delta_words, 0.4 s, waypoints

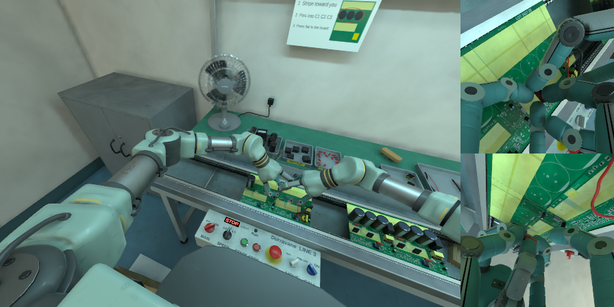R 224 549 389, -63 74 23, -35 0 -94, 34, tips 0 -26 147, 21 12 146, -21 12 147. L 222 563 401, 61 75 -25, 70 -66 -28, 11, tips 0 14 132, 11 -6 132, -12 -6 132. Base. Head 22 42. Camera 684, 2 68 73, 100 -3 0

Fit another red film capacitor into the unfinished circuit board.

R left 1 tipaway 0 close 10t500501499i494497500m507496500 L right 0 tipaway 0 close 11t500497498i498503498m503503497 B500500500 E500500
